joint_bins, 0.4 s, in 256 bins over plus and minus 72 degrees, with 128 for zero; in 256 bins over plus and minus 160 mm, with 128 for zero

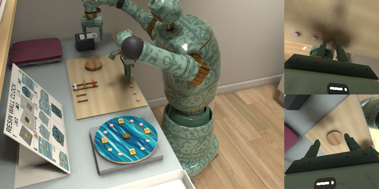R joints 145 62 -102 108 -115 129 -66, 502 -321 164, 1 0 -100, -92 40 -1, 80. L joints 139 1 -102 113 138 -84 129, 376 -50 50, -1 2 -100, 0 -100 -2, 32. Torso joints 129. Base. Camera 676 1110 820, -25 -76 -60, -95 31 1

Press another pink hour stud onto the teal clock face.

128 128 128 128 128 128 128 185 125 127 126 129 123 131 129 75 128 128 128 128
